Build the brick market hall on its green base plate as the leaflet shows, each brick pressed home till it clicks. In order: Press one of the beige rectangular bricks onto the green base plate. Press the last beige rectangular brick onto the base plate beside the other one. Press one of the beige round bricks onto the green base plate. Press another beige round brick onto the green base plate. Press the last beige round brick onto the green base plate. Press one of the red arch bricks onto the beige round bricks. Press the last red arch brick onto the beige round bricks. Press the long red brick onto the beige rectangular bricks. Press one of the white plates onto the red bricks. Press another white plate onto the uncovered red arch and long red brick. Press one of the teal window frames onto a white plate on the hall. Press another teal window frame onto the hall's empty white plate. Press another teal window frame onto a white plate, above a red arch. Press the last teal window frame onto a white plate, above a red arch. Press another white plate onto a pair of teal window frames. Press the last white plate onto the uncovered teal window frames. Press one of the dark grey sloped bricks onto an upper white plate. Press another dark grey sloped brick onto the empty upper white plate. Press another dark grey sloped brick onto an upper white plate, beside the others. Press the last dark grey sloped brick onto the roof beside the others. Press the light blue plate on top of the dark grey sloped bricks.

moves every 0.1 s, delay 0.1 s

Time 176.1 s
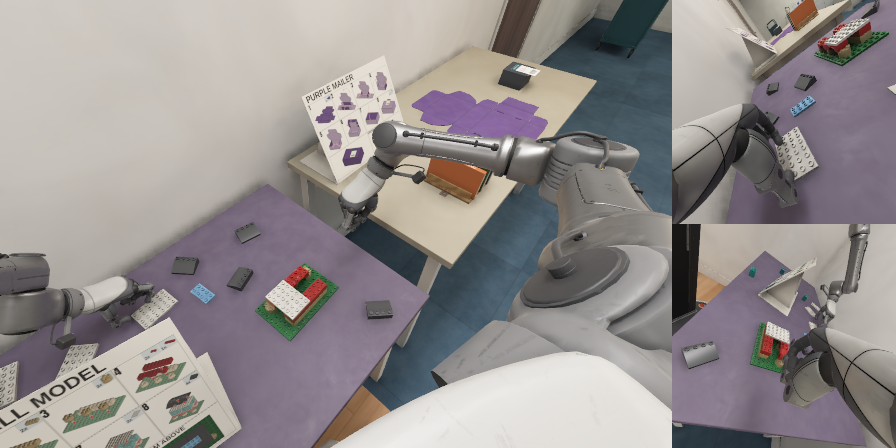C548 R514653385500600500416500446000t525566594i524560609m506544569r490540564e597579346 L377684342505600508443509418026t515479622i517421623m507453580r489457572e381566276

Rt499499508 L500500498
Rt498496511 L500503498
Rt499499510 L500507498
Rt499500508 L500512498
Rt498496511 L500514498
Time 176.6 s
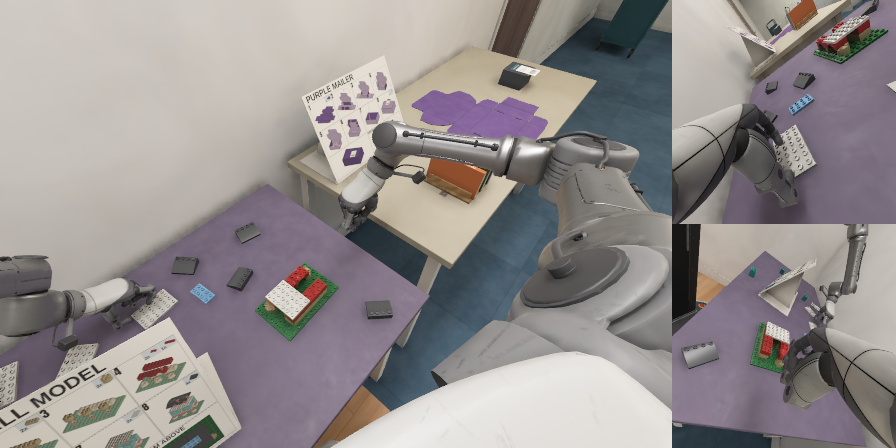C548 R514653385500600500416500446000t525566594i524560609m506544569r490540564e597579346 L377687341505600508443509418026t515479622i517421623m507453580r489457572e381568276

Rt499498511 L500513499
Rt499499508 L500509499
Rt499500510 L500505498
Rt499499508 L500502498
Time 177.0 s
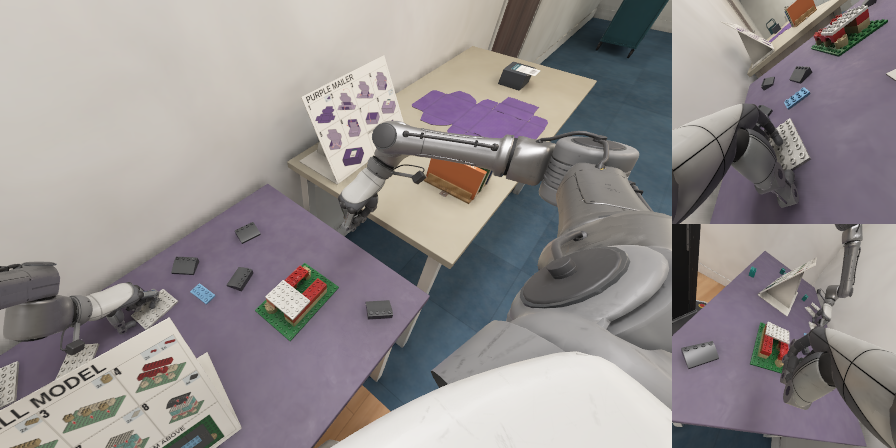C548 R514653385500600500416500446000t525566594i524559609m506544569r490540564e597579346 L377692341505600508443509418026t515479622i517421623m507453580r489457572e384575276

Rt499500510
Rt499499508
Rt499500510 Lt500498501i500501501
Rt499498511 Lt501495501i501504501
Rt499498509 Lt501495500
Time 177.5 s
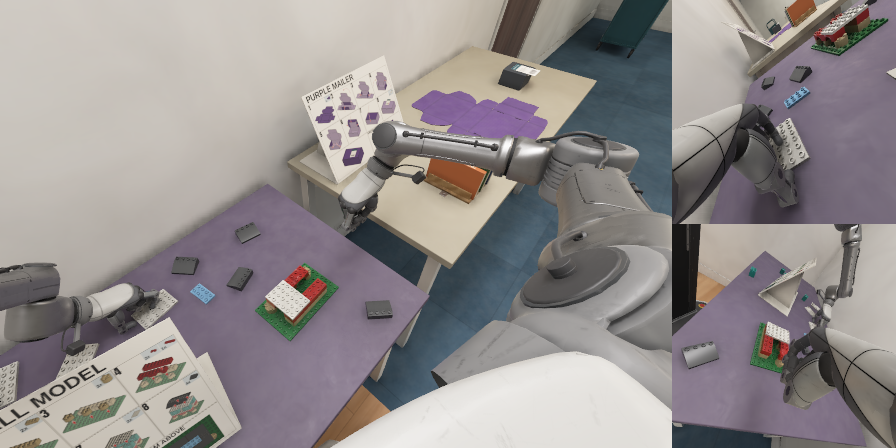C548 R514653385500600500416500446000t525566594i524560609m506544569r490540564e597579346 L377692342505600508443510418025t515478622i517421623m507453580r489457572e384576276

Rt499499510 Lt501495500i501505501
Rt499498511 Lt500499500i500501500
Rt499498509 Lt500495499i500505499m500500499r500500499
Rt499499510 Li500505498m500500497r500500497
Rt499499508 Lt501494499i501506499m500500496
Rt498496511 Li501507498r500500497
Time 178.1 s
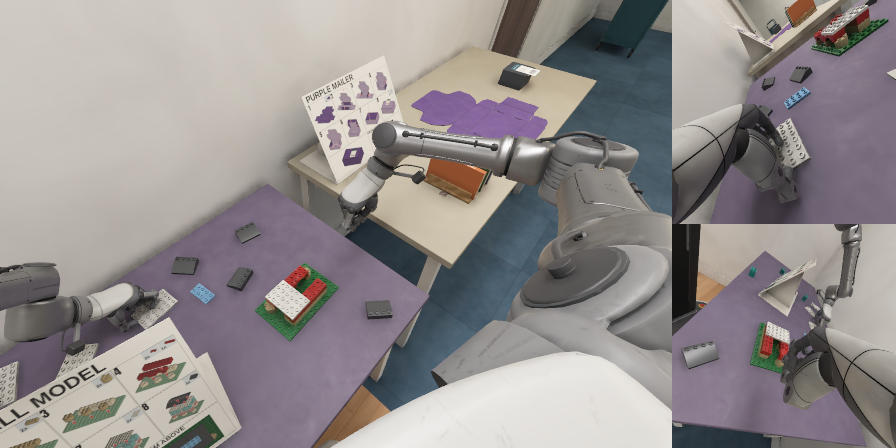C548 R514653385500600500416500446000t525566594i524559609m506544569r490540564e596579346 L377692342506600508443510418021t515475622i517422623m507453578r489457570e384576276

Rt499499510 L500500498t500493498i501508498m500500497r500500497
Rt499500508 L500498498t500492498i501509498m500500497r500500497
Rt498497511 L500495498t500491498i501510497m500500497r500500497
L501490498t500491498m500500497r500499497
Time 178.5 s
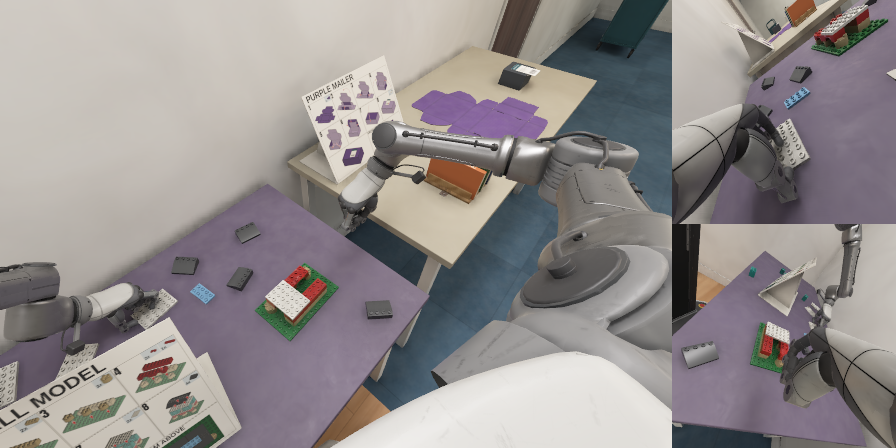C548 R514653385500600500416500446000t525565594i524560609m506544569r490540564e597579346 L377692341505600508443509418021t516475622i517422624m507453574r489456566e384575276

L502484499t500494499i501506498m500500497r500499497
Rt499501510 L504480501500498500500t500495499i501505499m500500497
Rt499499511 L512480506500494500500t500495499m500499497r500499498
Rt499500508 L520482512500490500500t500494498i501506498
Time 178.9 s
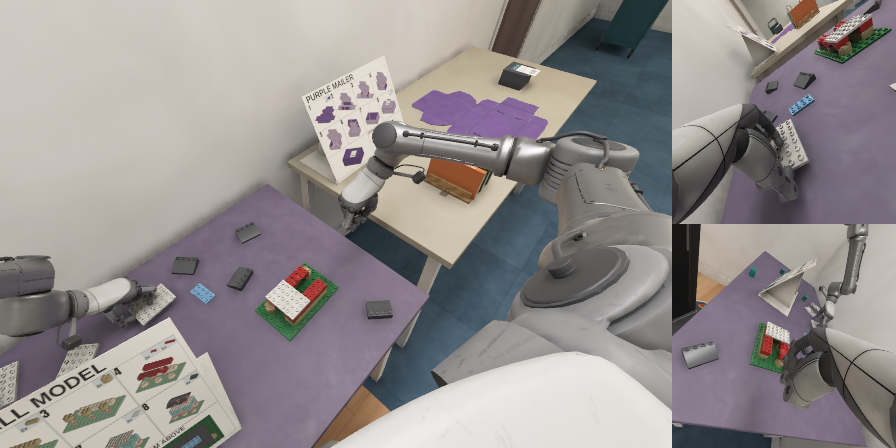C548 R514653385500600500416500446000t525566594i524560609m506544569r490540564e597579346 L379685342505600508445509417020t516474622i517424623m507453571r489455563e382568276

Rt498496511 L531486518500487500500t500492498i501507498m500499498r500499498
Rt499500510 L538490522500485500500t500491498i501508497r500499498
Rt499500508 L543493525500483500500t500490498i501510497
Rt499500510 L544494526500483500500t500489497i501511496m500500499
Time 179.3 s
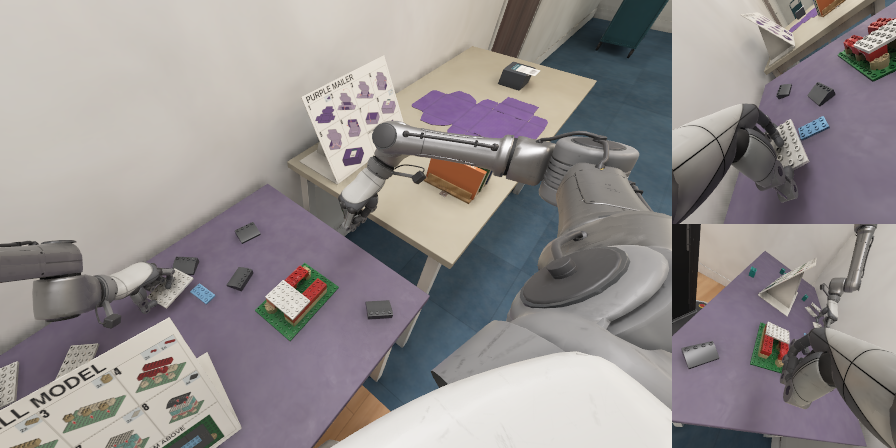C548 R514653385500600500416500446000t525566594i524560609m506544569r490540564e597579346 L393680351503600508463509407020t516474622i517424624m507452569r489454561e383560279

Rt499499508 L544494526501483500500t501488497i502512496
Rt499500510 L545495526501483500500t501488497
Rt499499508 L544495525501483500500t501487497
Rt498496511 L544495524501483500500t501487497
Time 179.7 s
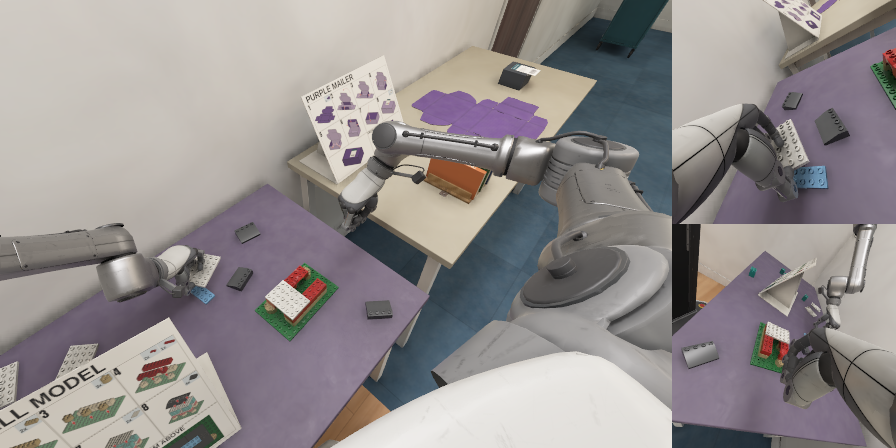C548 R514653385500600500416500446000t525566594i524560609m506544569r490540564e596579346 L412678363501600509488509401020t516474622i518424624m507452568r489454560e387563282

Rt499499510 L545495519501483500500t501487497e521526508
Rt499500508 L546495512501483500500t501487497
Rt499500510 L548494503501483500500t501487497
Rt499499508 L549494494501482501500t501487497
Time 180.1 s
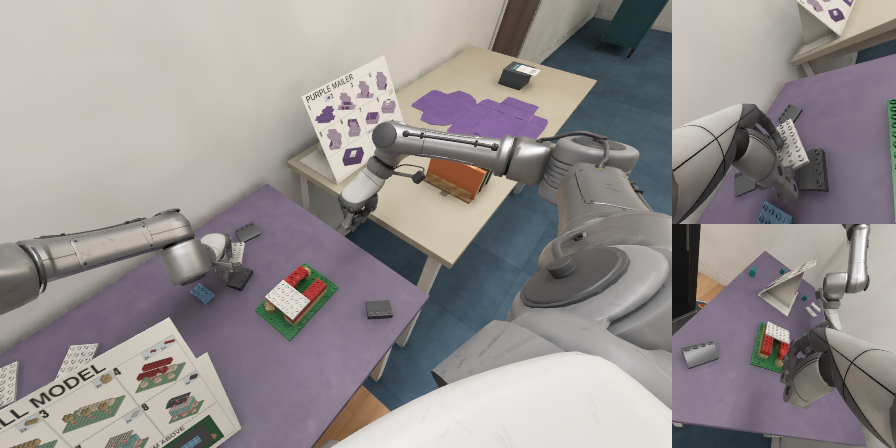C548 R514653385500600500416500446000t525566594i524560609m506544569r490540564e596579346 L431676370499600508514508401020t516474623i518424624m507452568r489454560e394573284

R499498498t499500510 L550494487501482501500t501487496
Rt499498511 L550495484501483501500t501487496
Rt499499508 L550496483501483501500t501487496
Rt499499510 L550496483500483500500t501487496
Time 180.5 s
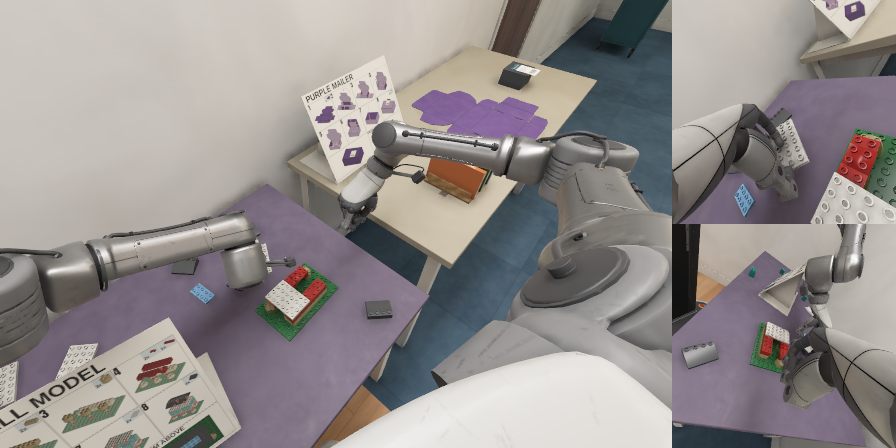C548 R514653385500600500416500446000t525567595i524560609m506544569r490540564e596579346 L452674366496600508539509408020t516474623i518424624m507452568r489454560e405578289

Rt499498510 L551496484500483500500t501487496
Rt499499508 L549496484500483501500t501487496e547521506
Rt498496511 L546497485500483501500t501487497e547526501
Rt499499510 L538500486500483500500t501487497e546521500
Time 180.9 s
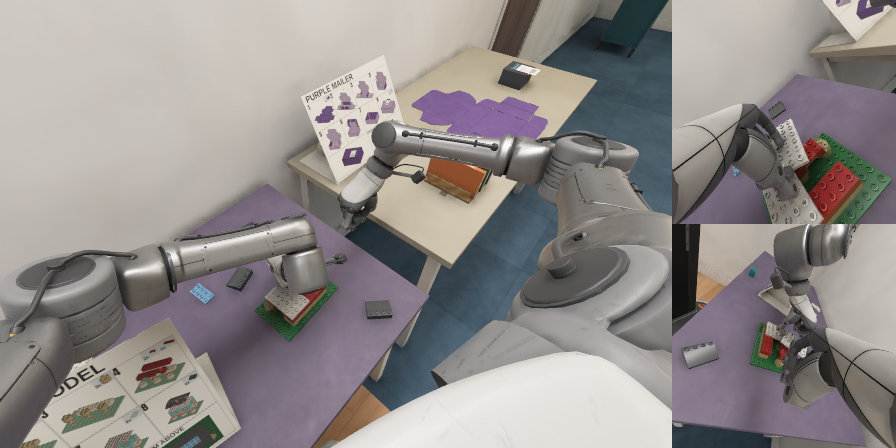C548 R513653385500600500416500446000t525566594i524559609m506544569r490540564e596579346 L473672359494600507561509421020t516474623i518424624m507452568r489454560e422584293

Rt499499508 L528504490500485500500t501487497
Rt499500510 L518505493500489501500t501487496
Rt499499508 L508505496501492501500t501487496
Rt499498509 L501504498501495500500t501487496
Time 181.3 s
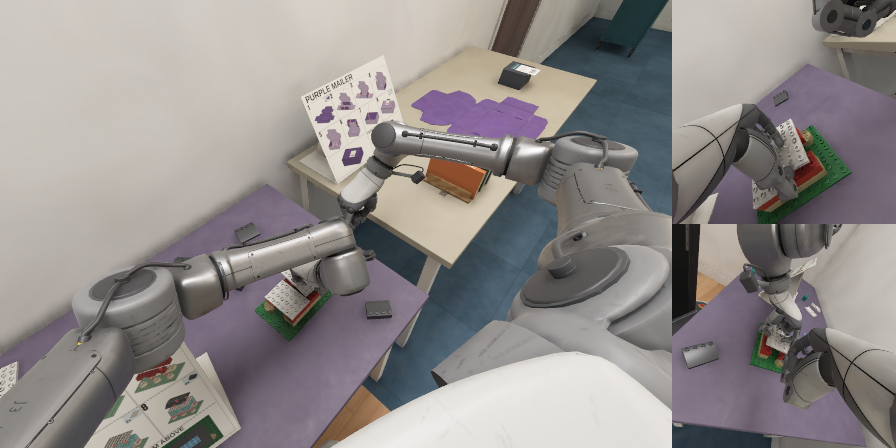C548 R513653385500600500416500446000t525567594i524559609m506544569r490540564e596579346 L484674356492600505575509435020t516474623i518424624m507452568r489454560e438591293

Rt499499510 Lt501487496
Rt499499511 L499499499t501487496
Rt499500508 Lt501487496
Rt499500509 Lt501487496
Rt499499508 Lt501487496
Rt499500510 Lt501487496
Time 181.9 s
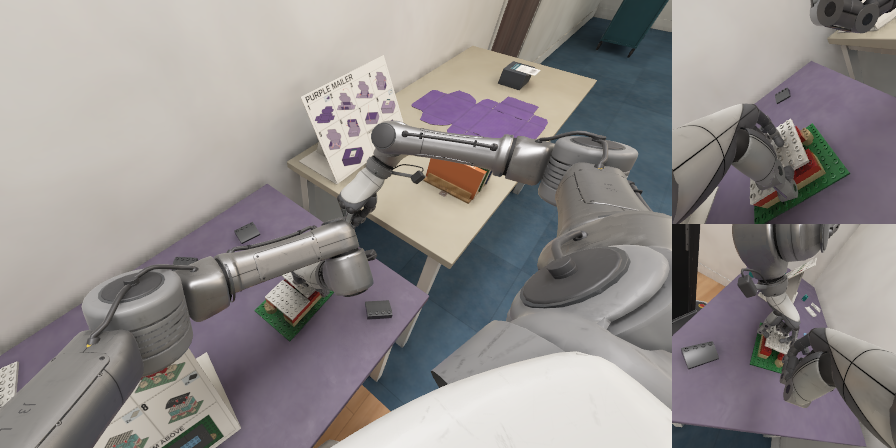C548 R513653385500600500416500446000t525566595i524560610m506544569r490540564e596579346 L484675356493600506577509437020t516474623i518424624m507452568r489454560e440592293

Rt499498508 Lt501487497
Rt498496511 Lt501487497
Rt499500509 L500499499t501487496
Rt499499510 L501500501501497499500t501487496
Rt499499508 L502503502501496498500t501487496
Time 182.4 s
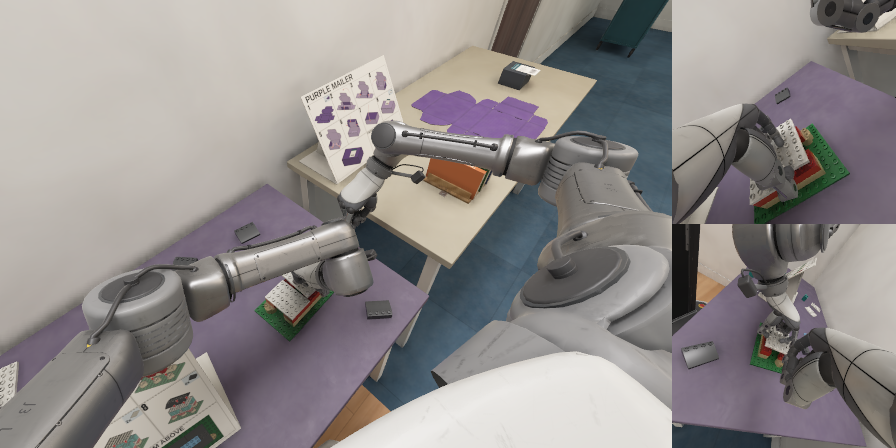C548 R513653385500600500416500446000t525566595i524559610m506544569r490540564e596579346 L484675356493600506578509438020t516474623i518424624m507452568r489454560e441592293

Rt499498510 L502507500501497498500t501487496
Rt499498508 L501509499501498498500t501487496
Rt499500507 L500508498t501487496
L499504497t501487496
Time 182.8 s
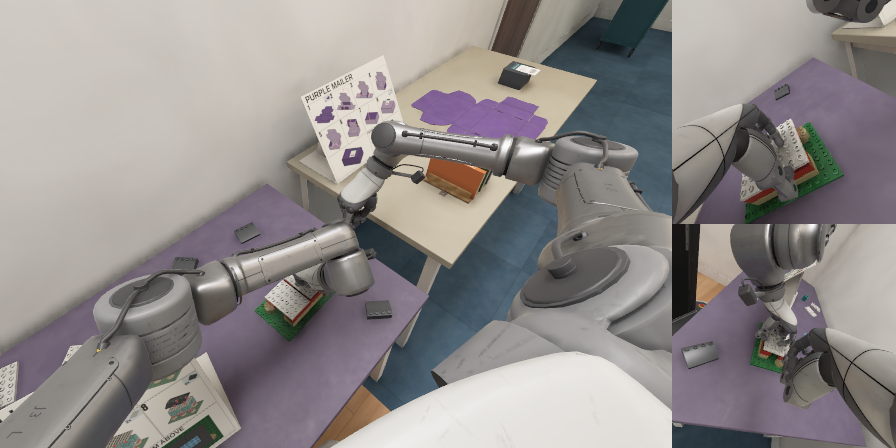C548 R513653385500600500416500446000t525565594i524559609m506544569r490540564e596579346 L485679357495600507581508441020t516474623i518424624m507452568r489454560e443594292

Rt499500508 L498501497t501487497
Rt499500510 Lt501487497
Lt501487497
Rt499499509 Lt501487497
Rt499499510 Lt501487497
Rt499499508 Lt501487497
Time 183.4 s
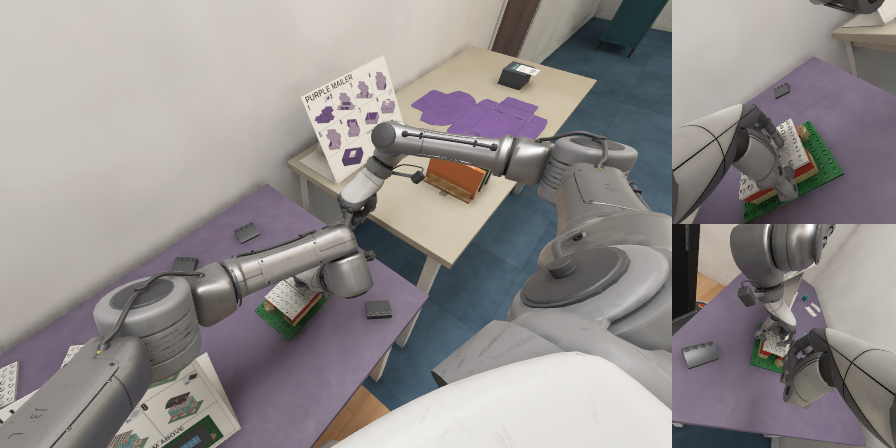C548 R513653385500600500416500446000t525566595i524559609m506544569r490540564e596579346 L485679356495600507581508441020t516474623i518424624m507452568r489454560e443594292

Rt499500510 Lt501487497
Rt499499508 Lt501487497
Rt499500510 Lt501487497
Rt499498510 Lt501487497
Rt499499508 Lt501487497
Rt498496510 L498501498500499500500t501487497
Rt499499510 L498501497t501487497
Rt499500508 L498501497t501487497
Rt499500510 L498500497t501487496
Rt499499508
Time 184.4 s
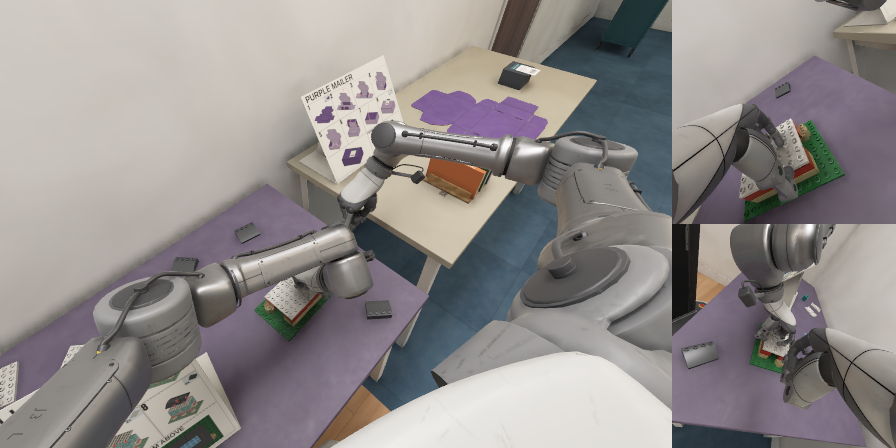C548 R513653385500600500416500446000t525566594i524559609m506544569r490540564e596579346 L484680356495600507581508442020t516474623i518424624m507452568r489454560e443594291

Rt498496511
Rt499499510
Rt499499508
Rt499500509
Rt499498510
Rt498497510
Rt498496510i499491465
Rt499500507 Lt501492498i501508498
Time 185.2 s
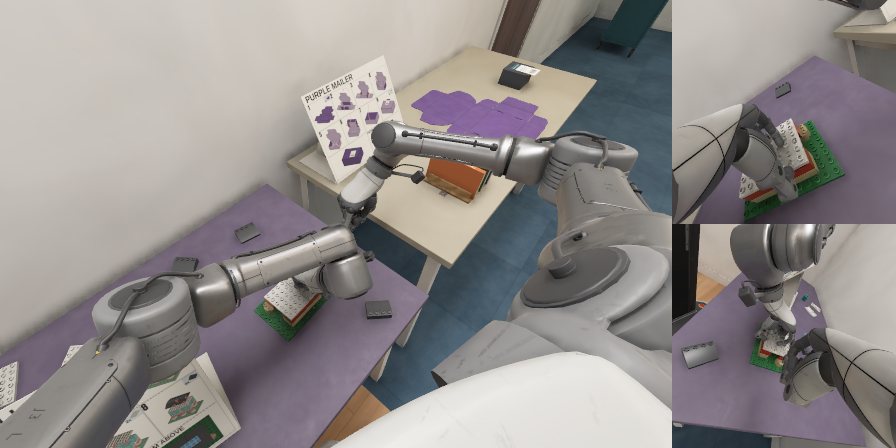C548 R513653385500600500416500446000t525565595i524559610m506544569r490540564e596579346 L484680356495600507581508442020t516474623i518424624m507452568r489454560e442594291

Lt500498500i500502500
Rt499499508 Lt500501500i500499500
Rt499497510
Rt499500509 Lt500502500i500498500
Rt499499510
Rt499500507 Lt499504500i499496500
Rt499500509 Li499495500
Rt499500507
Rt499500509 Lt500501500
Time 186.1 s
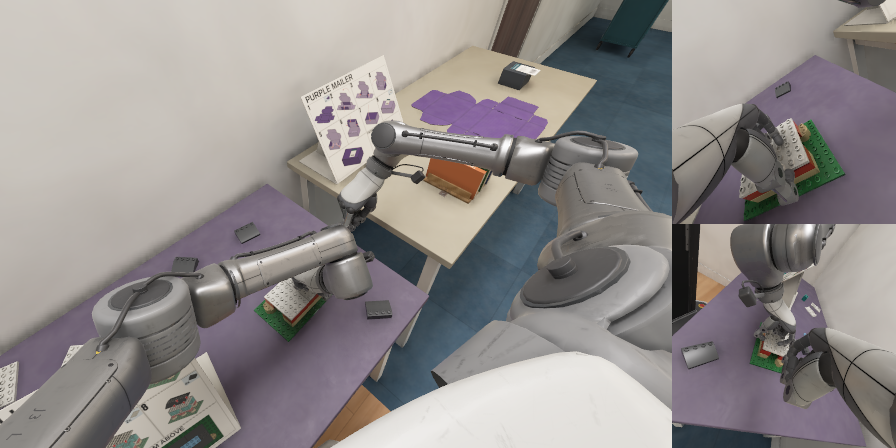C548 R513653385500600500416500446000t525566595i524559610m506544569r490540564e596579346 L484680356495600507581508442026t515478623i517420623m507452568r489454560e442595291

Rt499499507 L500498499i500498501
Rt499500509 L500495499
Rt499499507 L499490499
Rt499500509 L497487499498500499500i500502500m500501505r500501504
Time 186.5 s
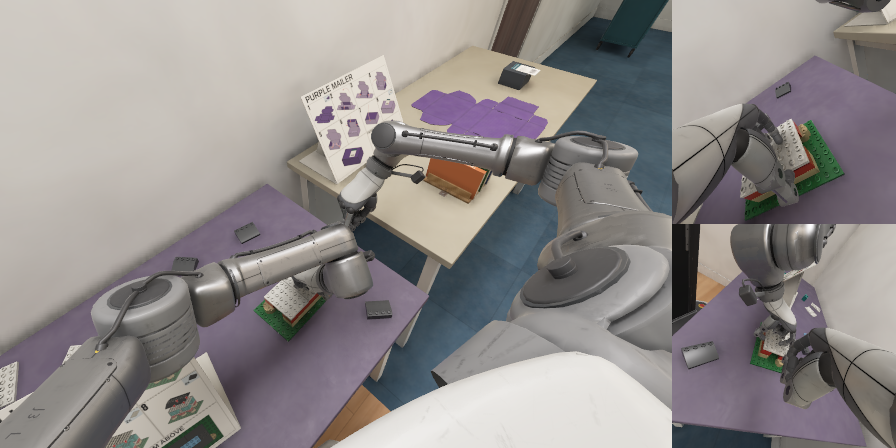C548 R513653385500600500416500446000t525566595i524559610m506544569r490540564e596579346 L484679356495600507581508442028t515478623i517417624m507452568r489454560e442594291

Rt499498510 L496487498497500498500m500502508r500503507
Rt499498508 L495491497496500496500i500503499m500501509r500502508
Rt499499509 L494495498495500496500m500500507r500501506
Rt499499507 Lm500499505r500500504
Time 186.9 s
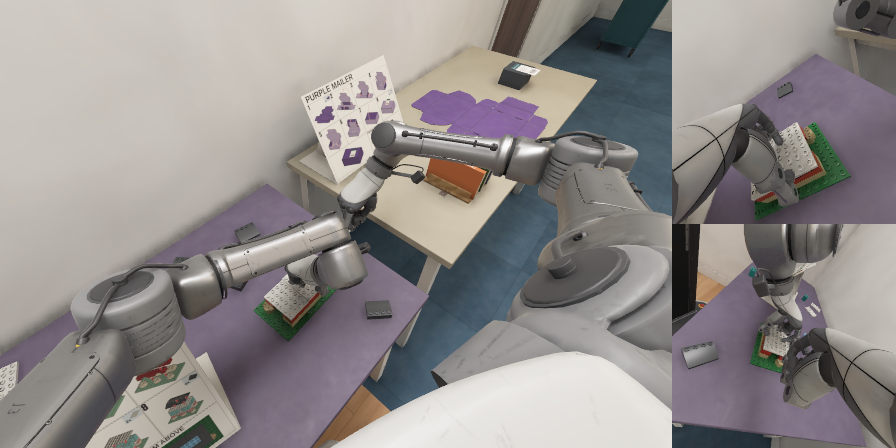C548 R513653385500600500416500446000t525566595i524559609m506544569r490540564e596579346 L483674355499600502581502442026t515478623i517420623m507453576r489456567e438592293

Rt499500509 Lt500500499m500500503r500500503
Rt499500508
Rt498496511
Rt499498510 Lt500499500i499498501
Rt499499508 Lt502486504i499484504m499499511r500501503
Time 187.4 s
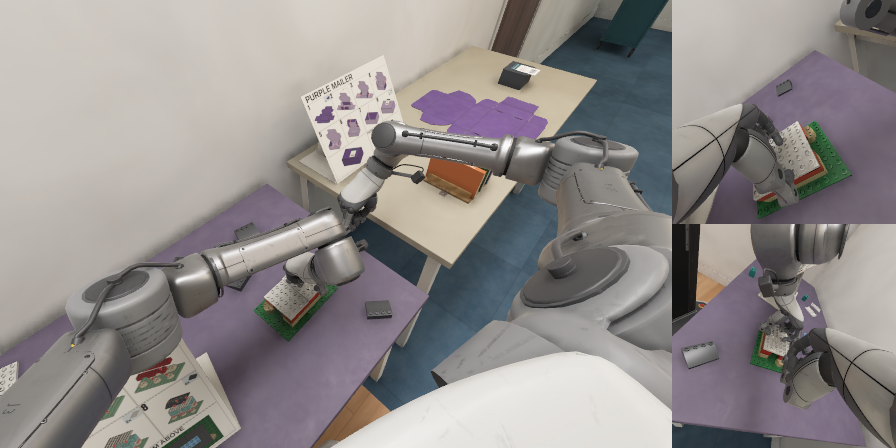C548 R513653385500600500416500446000t525566595i524559609m506544569r490540564e596579346 L482674355500600500581500442026t515478622i517420623m507453580r489456571e437591293

Rt499500509 Lt506462504i502457502m498482541r499498525
Rt499500508 Lt511437493i505439489m497431554r496463555
Rt499500509 Lt513434479i511444479m499394527r492406544
Rt499498510 Lt509455479i510467480m500399489r493395512
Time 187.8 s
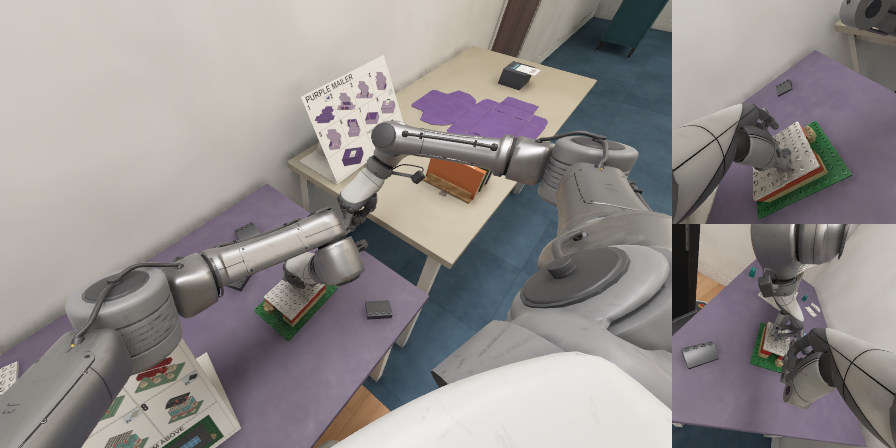C548 R513653385500600500416500446000t525567595i524559609m506544569r490540564e596579346 L482674355500600500581500442025t522433625i519369622m504416633r487443614e437591293

Rt499499508 Lt506475482i508487489r496425483
Rt498496510 Lt502491492i503499499m500488491
Rt499499510 Lt500501500i500527517m500516511r500494495
Rt499499508 Lt498511505i496582515m500569523r502535519
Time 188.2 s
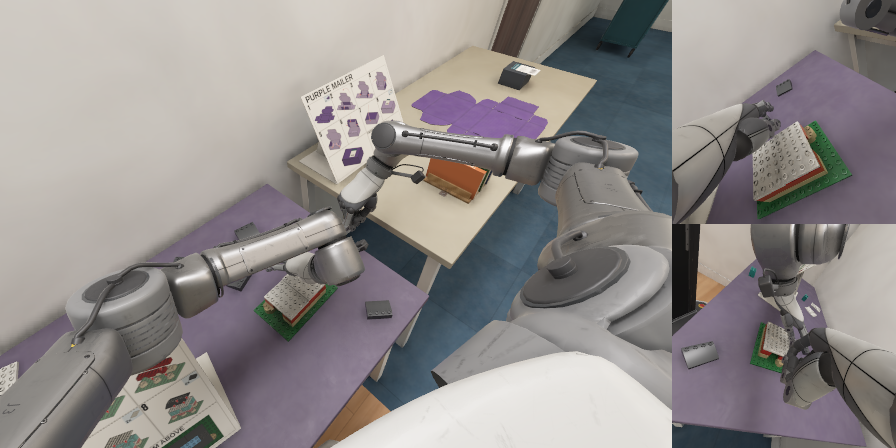C548 R513653385500600500416500446000t525566595i524559609m506544569r490540564e596579346 L482674355500600500581500442038t530398604i529348608m505339615r481349610e437591293

Rt498496510 Lt496521507i494603475m501608488r506592508
Rt499499510 Lt496525504i495577447m501597445r508607463
Rt499500508 Lt497518500r505573435
Rt499499508
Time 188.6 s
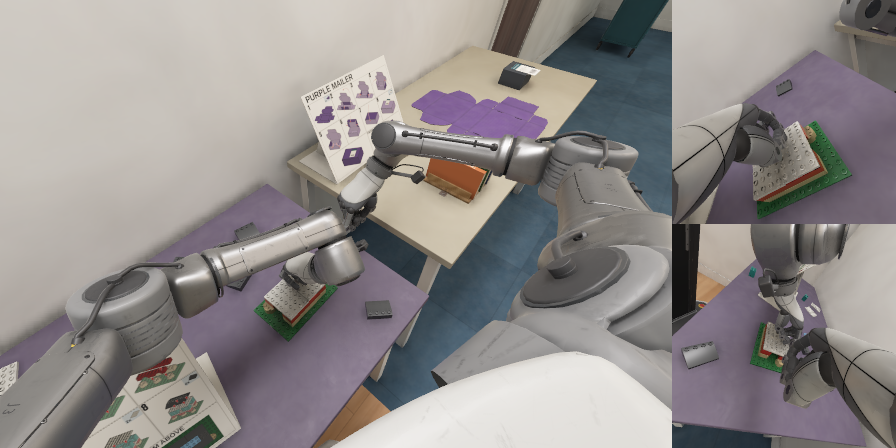C548 R513653385500600500416500446000t525566595i524559610m506544569r490540564e596579346 L482674355500600500581500442000t526421607i525424623m506455594r488453602e437591293

Rt499500509 Lt499504503i497526455m500500490
Rt499499508 Lt499503506m500500497r500499494
Rt498497511 L500500499t499504508m500500497
L499504498t499502507i497520461
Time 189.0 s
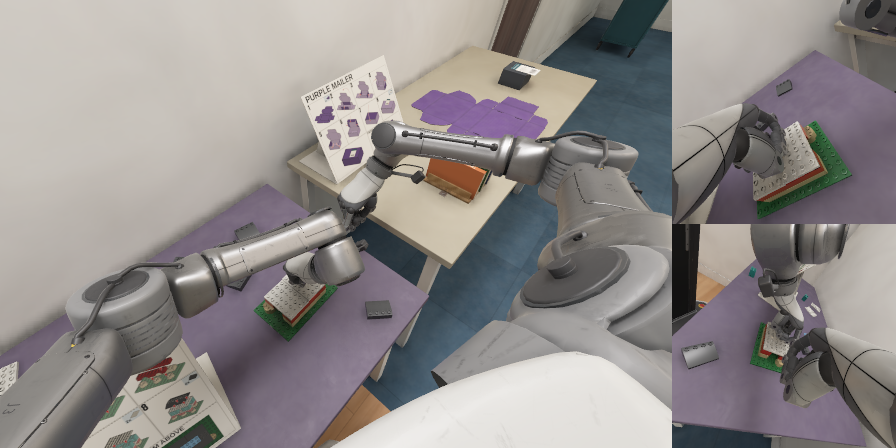C548 R513653385500600500416500446000t525566595i524559610m506544569r490540564e596579346 L482674355500600500581500442000t525428600i525435613m506457574r489460564e437591293

Rt499500509 L499508498m500500497e506509497
Rt499499510 L500513498t499500507i497519461
Rt499500507 L500517498t499500506m500500498
Rt498496510 L500516498t499501507m500500498
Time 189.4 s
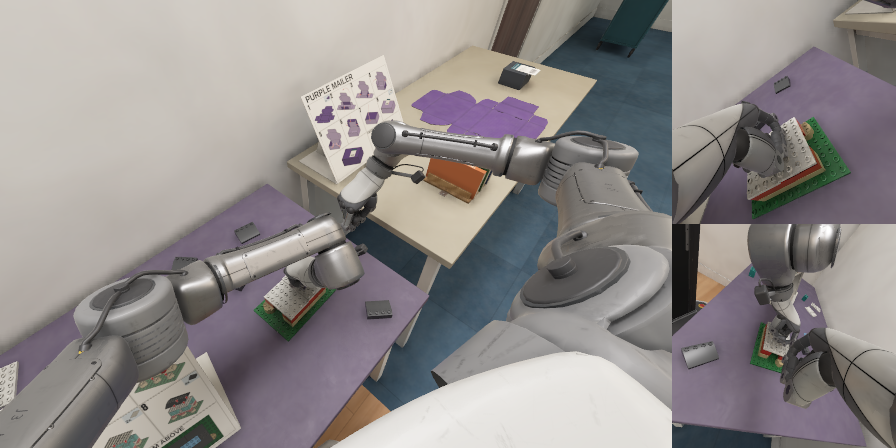C548 R513653385500600500416500446000t525566595i524559610m506544569r490540564e596579346 L482679355500600500581500442000t525429599i525435613m506457572r489459563e438594291

Rt499498510 L500513498t499501506i498518462m500500498
Rt499499508 L499514498t499503510i498517460m500500498
Rt499500507 L499518498t499502508i498515457
L500520497t499501508i499513454
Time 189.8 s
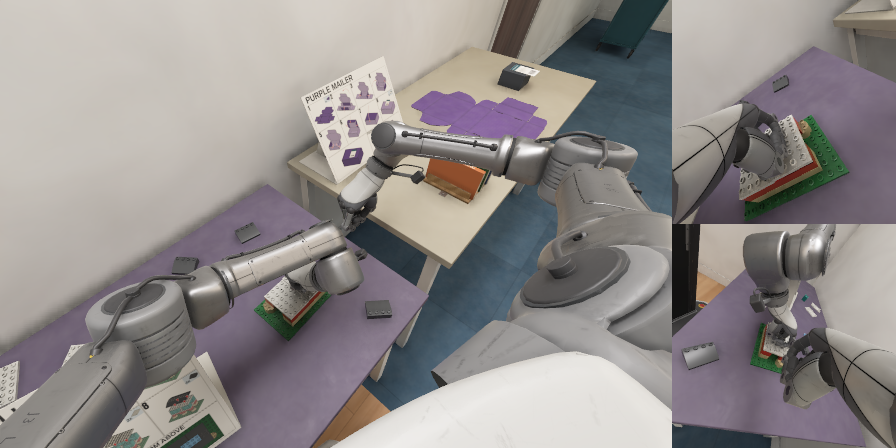C548 R513653386500600500416500446000t525566594i524559609m506544569r490540564e595579347 L482682357499600502581502442000t525430598i525437611m505457570r489459563e440596292

Rt499500510 L500519497t499503509i499513452
Rt499500508 L500519497t499502508i499513452
Rt499500510 L499518497t498504510
Rt499499508 Lt499502509i499513454
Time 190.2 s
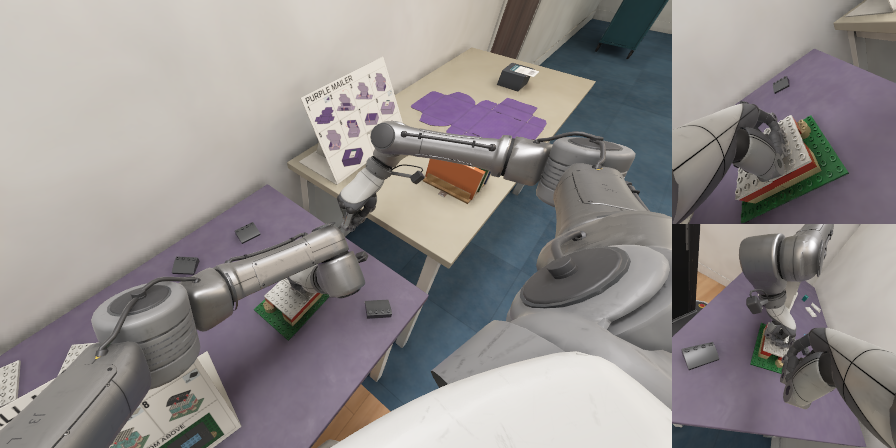C548 R513653386500600500416500446000t525566594i524559609m506544569r490540564e595580348 L482683358498600505581505442000t525431594i524436608m505457569r489459563e442596292

Rt498496511 Lt499503511i499512455m500499500
Rt499499510
Rt499500508 Li499511457
Rt499500509 Lt498503512
Rt499499508
Rt499498508 L500515496i499510458
Rt499499509 L500513496
Rt499498511 L500509496t498503513i498510458
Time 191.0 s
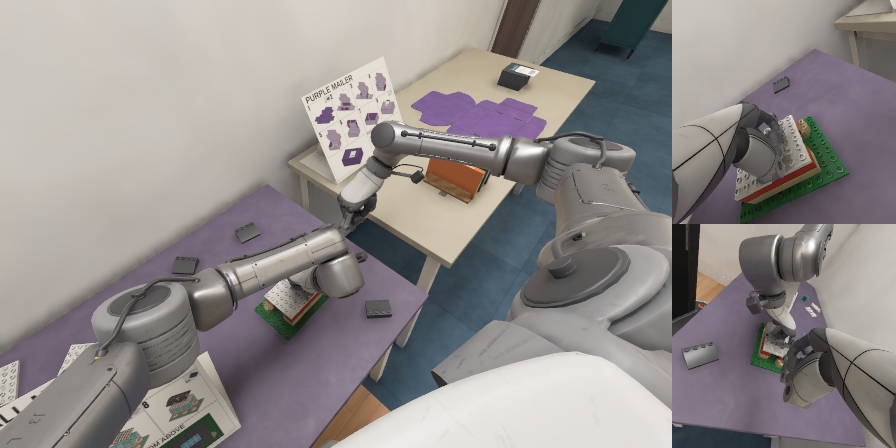C548 R513653386500600500416500446000t525566594i524559609m506544569r490540564e595580348 L482683357498600505581505442000t525432591i525437605m505456569r489459563e442596292

Rt499498509 L500504496
Rt499499510 L501499496
Rt499499508 L501497497
Rt498496510 L501495497i498510458
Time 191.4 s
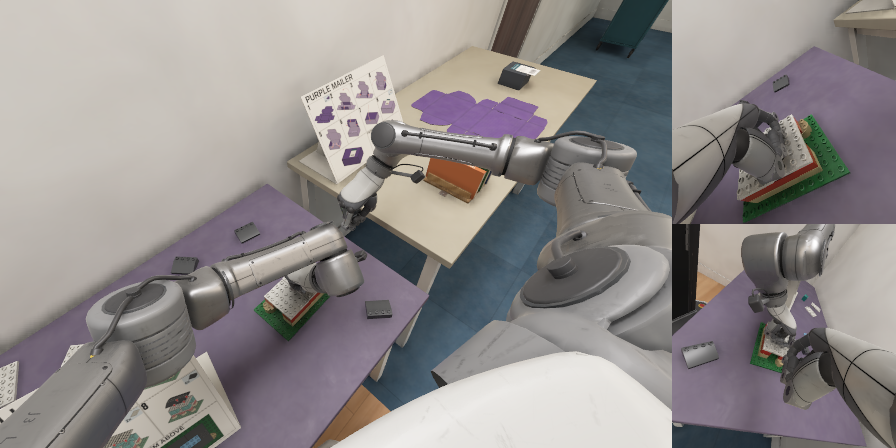C548 R513653385500600500416500446000t525566594i524559609m506544569r490540564e596579347 L482682356499600502581502442000t525432591i525437605m505456569r489459563e440596291

Rt499499510 L499494497
Rt499500508 L498494496i498510465
Rt499500509 L496495494t499501513i499510469
Rt499499508 L494497493t498502514i499510470
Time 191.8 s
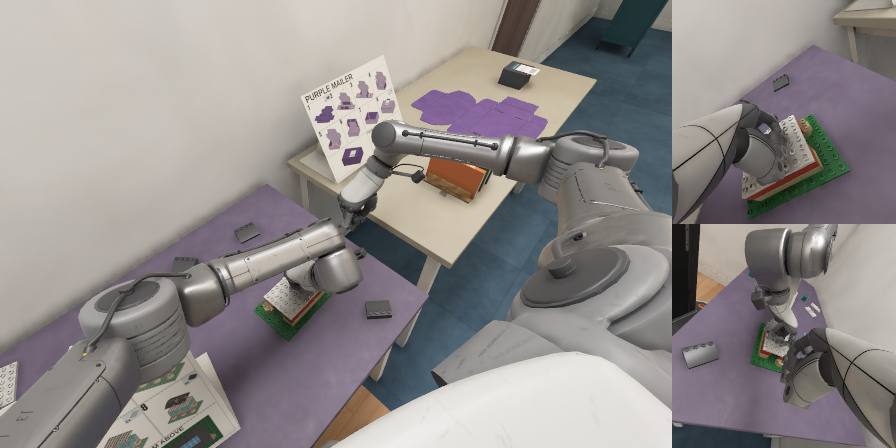C548 R513653385500600500416500446000t525567594i524559609m506544569r490540564e596579346 L482681355500600500581500442000t525434592i525439606m505456569r489459563e439595291

Rt499498508 L494498493t499501511i499510471
Rt499498508 L495500495t498504513
Rt499499510 L498502497t499501512
L500505498t499501510
